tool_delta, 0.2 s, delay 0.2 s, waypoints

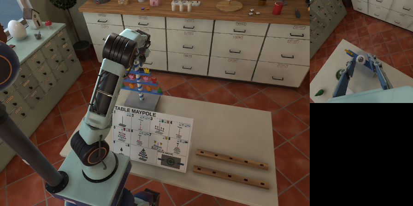R -165 755 1028, -23 86 45, 88 -2 48, 46. Base. Camera 1065, -6 72 69, 100 8 0

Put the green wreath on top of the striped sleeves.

R498505476 B500500500
